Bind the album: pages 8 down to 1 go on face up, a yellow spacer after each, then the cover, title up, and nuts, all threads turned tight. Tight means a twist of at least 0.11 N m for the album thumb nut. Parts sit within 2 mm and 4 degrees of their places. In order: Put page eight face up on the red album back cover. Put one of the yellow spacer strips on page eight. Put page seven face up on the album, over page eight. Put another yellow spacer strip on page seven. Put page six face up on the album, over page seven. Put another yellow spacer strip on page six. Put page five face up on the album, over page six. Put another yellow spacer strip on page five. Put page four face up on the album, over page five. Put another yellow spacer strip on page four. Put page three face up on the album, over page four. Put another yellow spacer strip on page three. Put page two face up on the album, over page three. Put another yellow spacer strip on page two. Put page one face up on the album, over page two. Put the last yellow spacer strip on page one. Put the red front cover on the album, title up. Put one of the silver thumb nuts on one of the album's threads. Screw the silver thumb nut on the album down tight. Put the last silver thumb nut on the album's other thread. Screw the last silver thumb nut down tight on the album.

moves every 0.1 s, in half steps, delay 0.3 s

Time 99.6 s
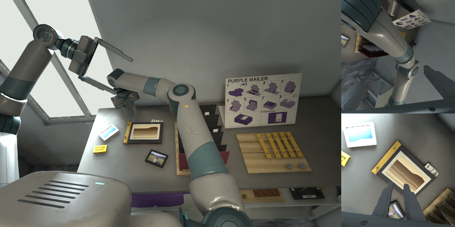C548 R441683414510599494579496562026e510610374 L448597390583554485555428542126e348606345

R661458456488430491500e636472487
R661460456488436491500e637474479
R662464454490442492500e636478472
R660470453490448492497e637482464
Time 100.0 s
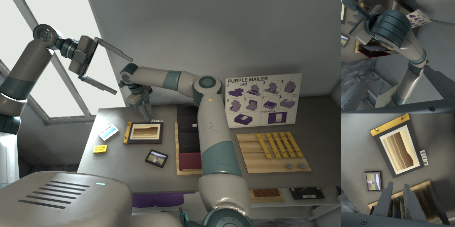C548 R462675409516598493550498586026e527606374 L448597390583554485555428542126e347606345

R658474455491454494500e633474456
R649484455491460494500e625470450
R619504465495470496500e596480458
R583524475
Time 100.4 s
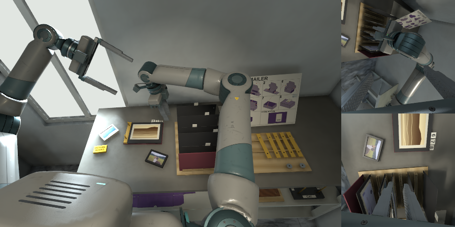C548 R490669401522597496516501599023e555601368 L449597390582554485555428542126e348606345

R544528485496490499500
R520518493498496499500
hold
R501500496
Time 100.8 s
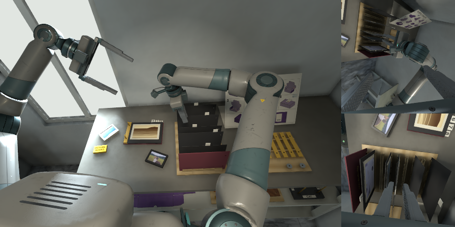C548 R507669396524597497500503600023e567598362 L449597390582555485555428542126e348606345

hold
hold
hold
hold
